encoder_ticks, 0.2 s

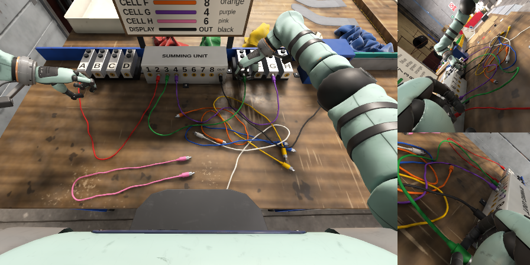R joints 71 29 -46 31 132 -102 -50, 586 -169 44, -12 -1 -99, -3 100 0, 2, tips 18 29 91, 15 48 93, 6 37 53. L joints 18 64 0 100 139 -90 -31, 429 322 144, 9 -28 -95, -28 91 -30, 14, tips 14 -21 91, 15 -58 92, 6 -37 62. Torso joints 271. Base. Head 0 57. Camera 106 3 529, 46 0 -89, 0 -100 0
2859,2377,1523,2404,3552,884,1480,2,18,29,91,15,48,93,6,37,53,2249,2780,2051,3188,3625,1026,1693,14,14,-21,91,15,-58,92,6,-37,62,271,0,0,2048,2049,2700

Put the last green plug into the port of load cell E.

2867,2369,1524,2379,3551,882,1471,0,18,50,77,20,27,77,6,37,53,2255,2778,2046,3183,3624,1025,1694,14,13,-21,91,15,-58,92,6,-37,63,271,0,0,2048,2049,2699
